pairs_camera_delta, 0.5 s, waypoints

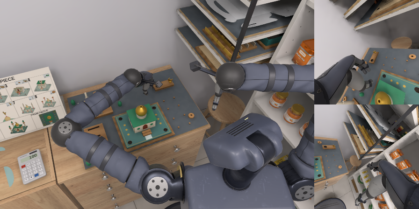R 219 -32 832, -2 61 79, 47 -69 54, 96, tips 15 -12 123, 21 106 124, 4 106 125, -13 107 122, -28 104 102. L -43 -70 1131, 4 57 82, -29 79 -54, 23, tips 15 -26 125, 24 -65 126, 6 -64 126, -10 -41 66, -22 -39 59. Base. Camera 1077, 2 -61 -79

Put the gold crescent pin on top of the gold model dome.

R: position x=+0 y=+0 z=+0 rotation rx=-0.1 ry=+0.0 rz=+0.0 | L: position x=+54 y=-48 z=+106 rotation rx=+0.0 ry=-8.0 rz=-15.5 grip=-18 thumb thumb_x=+1 thumb_y=-14 thumb_z=-4 index index_x=-1 index_y=+8 index_z=-3 middle middle_x=+0 middle_y=+7 middle_z=-3 ring ring_x=+0 ring_y=+0 ring_z=-2 little little_x=+1 little_y=+0 little_z=-2 | base forward=+0 left=+0 turn_left=+0.0
